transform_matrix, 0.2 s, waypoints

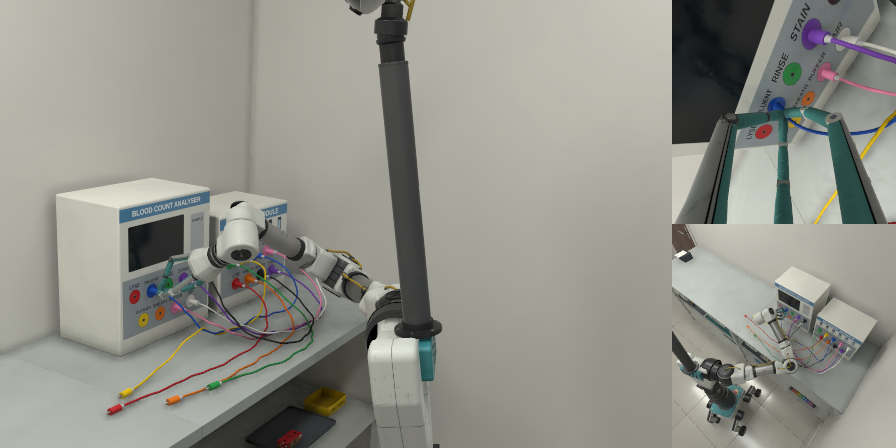R 684 -359 1053, 77 -27 -58, -52 25 -81, 0, tips 0 -5 198, 7 2 199, -7 2 199. Base. Camera -3 1280 1660, 15 -96 -23, -98 -17 6
matrix: -0.370 -0.522 0.769 0.684 -0.928 0.255 -0.273 -0.359 -0.053 -0.814 -0.578 1.053; gripper: 0.000; thumb: 0.000 -0.005 0.198; index: 0.007 0.002 0.199; middle: -0.007 0.002 0.199
base: 0.000 0.000 0.000

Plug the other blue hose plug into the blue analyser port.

matrix: -0.365 -0.519 0.773 0.680 -0.929 0.255 -0.268 -0.357 -0.058 -0.816 -0.575 1.059; gripper: 0.035; thumb: 0.000 -0.025 0.200; index: 0.021 0.013 0.200; middle: -0.022 0.012 0.200
